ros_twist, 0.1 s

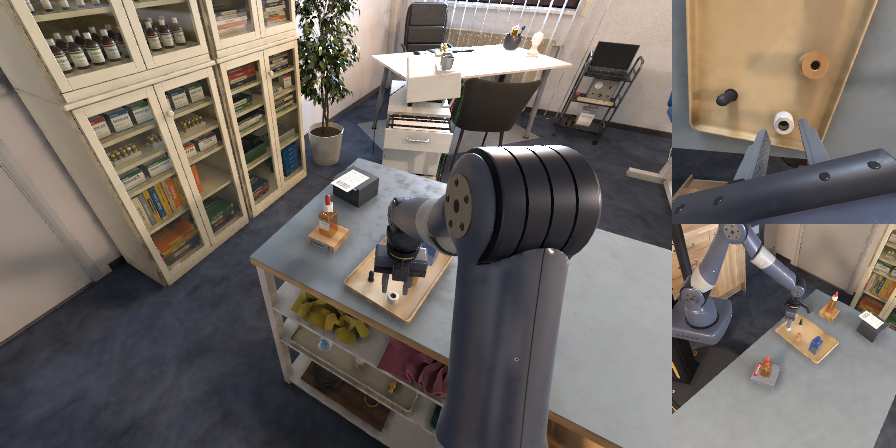R 500 49 53, -2 0 -100, -7 -100 0, 37. Base. Camera 25 159 666, 75 5 -66, 7 -100 0

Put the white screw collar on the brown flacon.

twist: {linear: {x: -0.001, y: 0.002, z: -0.076}, angular: {x: 0.00, y: 0.00, z: 0.00}}
gripper: {position: 0.037}
cmd_vel: {linear: {x: 0.000, y: 0.000}, angular: {z: 0.00}}
